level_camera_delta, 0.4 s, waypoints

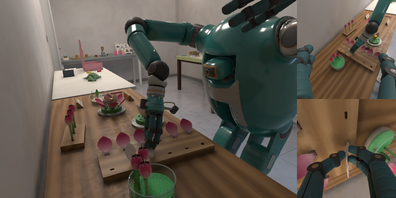R -15 318 541, -18 86 -47, 34 -40 -85, 3, tips 0 -10 146, 12 10 147, -12 10 147. L 176 -16 392, -76 50 42, 55 13 83, 126, tips 0 75 145, 12 -74 147, -12 -74 147. Base. Camera 1159, -2 31 95, 100 6 0

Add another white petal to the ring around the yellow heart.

R500485501500500500497t500507497i500496498m500494498 L500500500 B500500500
